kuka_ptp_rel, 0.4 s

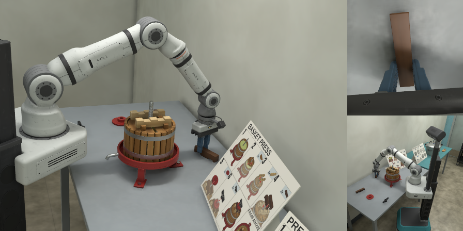R joints 31 61 80 0 40 72, 596 -326 777, -1 1 -100, -97 23 1, 23. Torso joints 530. Base. Camera -878 -1115 1629, 77 50 -39, 57 -82 8

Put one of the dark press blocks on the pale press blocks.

PTP_REL {A1 1.39, A2 -9.77, A3 7.15, A4 0.02, A5 2.50, A6 1.96}
GRIP(0.5)
